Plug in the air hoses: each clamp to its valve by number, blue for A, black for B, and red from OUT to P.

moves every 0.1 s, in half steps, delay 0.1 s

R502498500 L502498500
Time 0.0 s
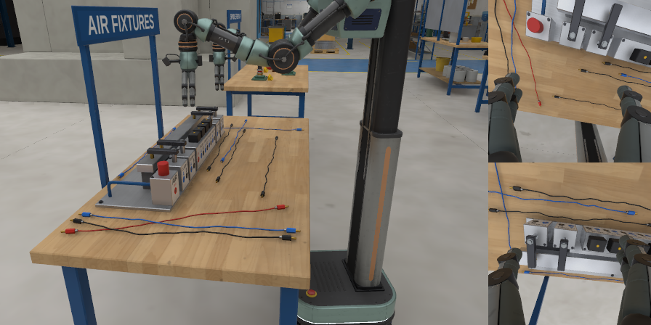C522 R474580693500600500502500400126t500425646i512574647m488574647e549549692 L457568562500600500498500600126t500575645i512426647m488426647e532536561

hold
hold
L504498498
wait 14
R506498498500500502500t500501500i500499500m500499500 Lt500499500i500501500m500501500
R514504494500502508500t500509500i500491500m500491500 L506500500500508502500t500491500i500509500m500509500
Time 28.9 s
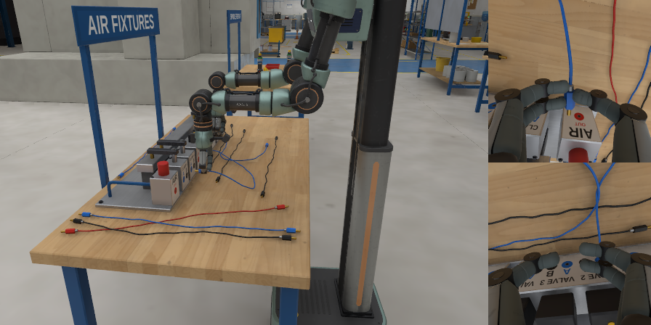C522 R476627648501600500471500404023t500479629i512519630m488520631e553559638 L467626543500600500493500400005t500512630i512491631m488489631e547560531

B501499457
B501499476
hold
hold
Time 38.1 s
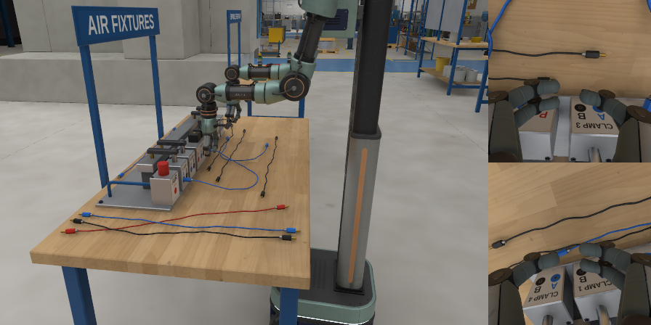C522 R490627698501600500460500408023t500479629i512519630m488520631e567559681 L468629593500600501483501402023t500521629i512481630m488481630e545560573

R507502520500518500500 L504500498500482500500
R513504534500532500500 L508502494500468500500
R518506543500544500500 L510504490500456500500
R520508551500552500500 L511504486500448500500
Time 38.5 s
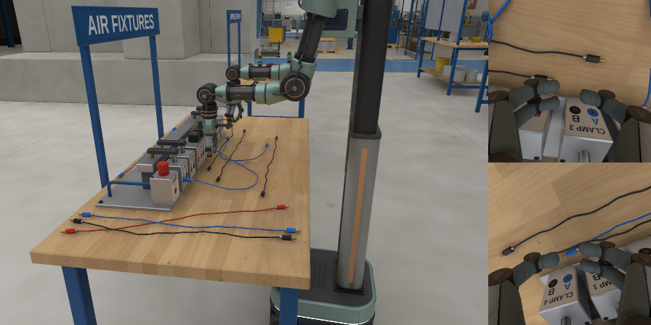C522 R491628703501600500446500416023t500479629i512519630m488520631e568559684 L469630592500600501499501400023t500521629i512481630m488481630e545560572

R520510555500558502500 L511504486500444500500
R518510555502558502500 L512504488500442500500
R520510557502558500500 L512504488500442500500
R520508555500556500500 L512504488500444500500
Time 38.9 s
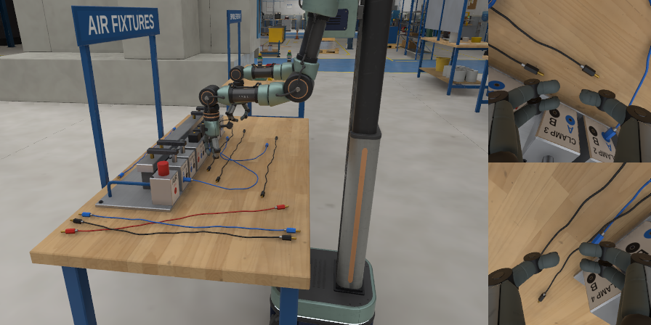C522 R495630714500600500417500445023t500479629i512519630m488520631e571559692 L471631589500600501539501408023t500521629i512481630m488481630e547561570

R520508557500558500500 L511506486500442500500
R520508555500558502500 L511506486500442500500
R520508555500558502500 L513504486500442500500
R520508553500556500500 L511504486500442500500
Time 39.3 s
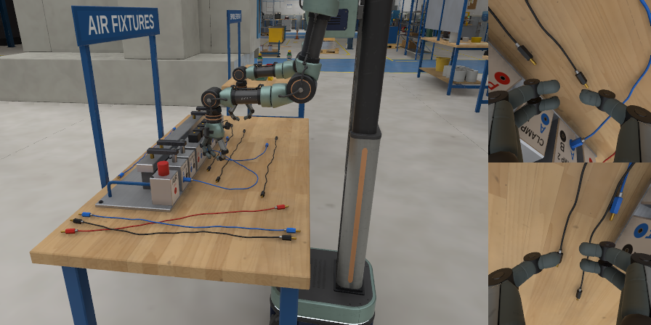C522 R499632727500600500401500484023t500479629i512519630m488520631e573558701 L473633587500600500573500432023t500521629i512481630m488481630e549561568

R518508549500550500500 L512504488500444500500
R513506538502538500500 L512504488500446500500
R509502526502526500500 L512504488500448500500
R504498510500512500500 L508504490500462500500
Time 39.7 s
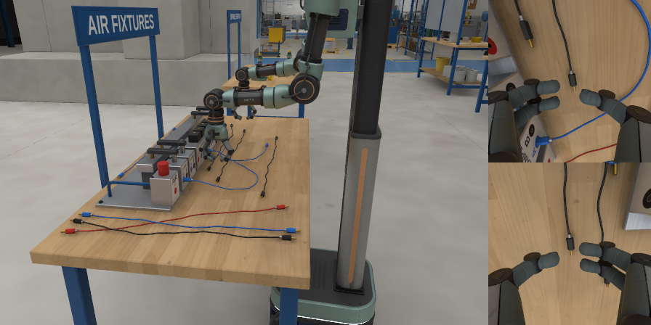C522 R502634736500600500401500516023t500479629i512519630m488520631e574556707 L475634584500600500594500465023t500521629i512481630m488481630e551562566

L506502492500474500500
R502498498 L504500496500488500500
hold
hold
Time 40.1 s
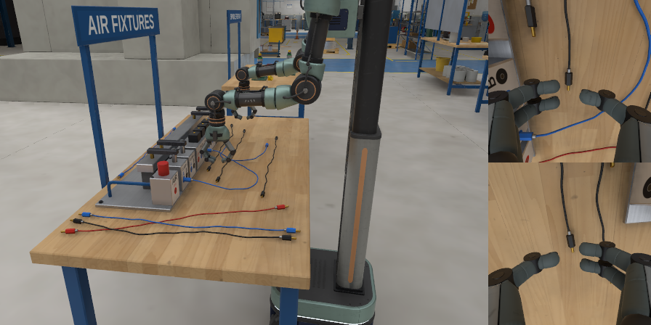C522 R502634737500600500402500519023t500479629i512519630m488520631e574556708 L476634583500600500598500481023t500521629i512481630m488481630e552562565

L502498498500500500500
hold
R502498496
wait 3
R502508498 L500508500
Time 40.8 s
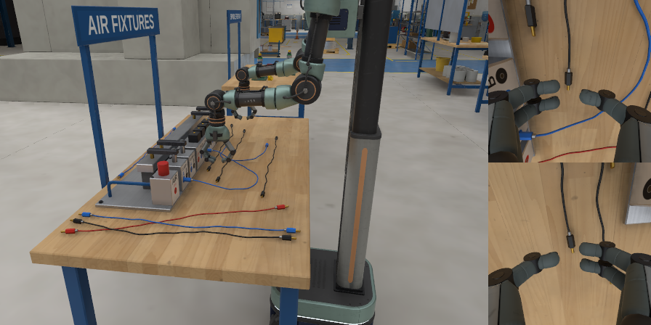C522 R502634737500600500402500519023t500479629i512519630m488520631e574556708 L476634583500600500598500481023t500521629i512481630m488481630e552562565

R502520498500496500500 L500520500
R500536500500492500500 L500536500500502500500
R498548502502492502500 L500548500500504500500
R498552500502492502500 L500554500500504500500
